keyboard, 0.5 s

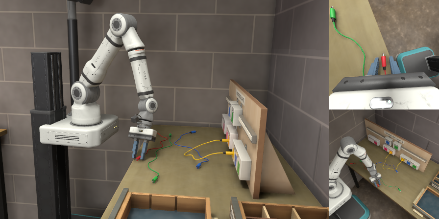R -102 461 1197, -15 91 -39, -93 1 38, 29. Base. Camera 476, 0 21 98, 100 -2 0

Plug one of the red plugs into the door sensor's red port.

> r2 x28
